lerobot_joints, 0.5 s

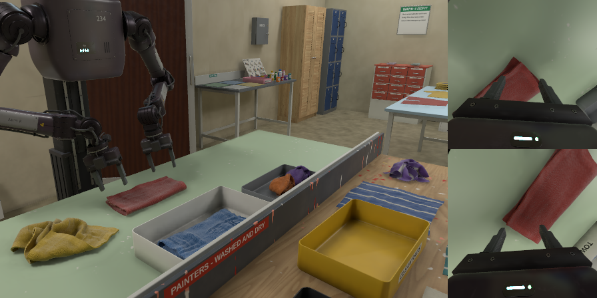R joints -21 31 -38 118 -18 -67 113, 263 -69 78, 20 17 -97, 72 64 26, 72. L joints -17 38 -41 119 -10 -80 15, 271 154 79, 18 13 -98, 71 67 22, 72. Torso joints 900. Base. Camera 1238 -671 562, -60 74 -31, 78 63 0
{"right_j1.pos": -20.9, "right_j2.pos": 30.9, "right_j3.pos": -38.1, "right_j4.pos": 118.4, "right_j5.pos": -17.6, "right_j6.pos": -66.6, "right_j7.pos": 113.4, "right_grip.pos": 66, "left_j1.pos": -17.5, "left_j2.pos": 37.7, "left_j3.pos": -40.5, "left_j4.pos": 119.5, "left_j5.pos": -10.4, "left_j6.pos": -79.8, "left_j7.pos": 15.0, "left_grip.pos": 65, "t1.pos": 900.0, "forward.pos": 0.0, "left.pos": 0.0, "turn_left.pos": 0.0}

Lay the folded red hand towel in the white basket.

{"right_j1.pos": -19.4, "right_j2.pos": 22.5, "right_j3.pos": -28.0, "right_j4.pos": 113.9, "right_j5.pos": -41.3, "right_j6.pos": -69.2, "right_j7.pos": 106.6, "right_grip.pos": 66, "left_j1.pos": -26.4, "left_j2.pos": 21.6, "left_j3.pos": -23.4, "left_j4.pos": 117.2, "left_j5.pos": -11.4, "left_j6.pos": -81.0, "left_j7.pos": 12.3, "left_grip.pos": 65, "t1.pos": 900.6, "forward.pos": 0.0, "left.pos": 0.0, "turn_left.pos": 0.0}
